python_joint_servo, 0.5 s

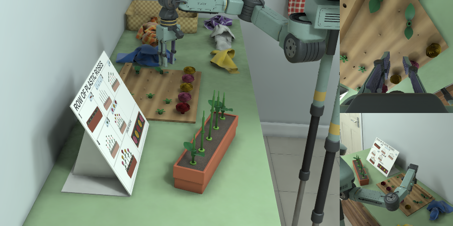R joints 68 97 -81 96 -82 98 -103, 719 -175 105, -1 1 -100, -74 -67 0, 33. Torso joints 610. Base. Camera 603 1711 806, 5 -89 -44, -100 -7 3
arm.servo_j([1.184, 1.686, -1.415, 1.670, -1.430, 1.717, -1.802])
arm.gripper.move(0.033)
torso.move(0.610)
base.move(0.000, 0.000, 0.000)

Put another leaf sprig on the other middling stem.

arm.servo_j([1.174, 1.658, -1.466, 1.425, -1.500, 1.687, -2.065])
